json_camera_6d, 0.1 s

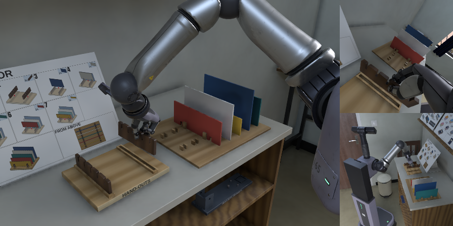R -82 60 837, -28 79 54, 73 -19 66, 3, tips 13 30 104, 20 46 105, 5 46 105, -8 32 49. Base. Camera 524, 0 -90 -44
{"arm": {"position": [-0.082, 0.060, 0.837], "rotation": [-0.622, -0.578, 0.529, 0.732, -0.187, 0.655], "gripper": 0.003, "thumb": [0.013, 0.030, 0.104], "index": [0.020, 0.046, 0.105], "middle": [0.005, 0.046, 0.105], "ring": [-0.008, 0.032, 0.049]}, "base": [0.000, 0.000, 0.000]}

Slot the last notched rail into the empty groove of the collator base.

{"arm": {"position": [-0.083, 0.081, 0.848], "rotation": [-0.620, -0.571, 0.538, 0.723, -0.150, 0.675], "gripper": 0.000, "thumb": [0.014, 0.048, 0.097], "index": [0.018, 0.037, 0.101], "middle": [0.004, 0.036, 0.100], "ring": [-0.008, 0.032, 0.049]}, "base": [0.000, 0.000, 0.000]}
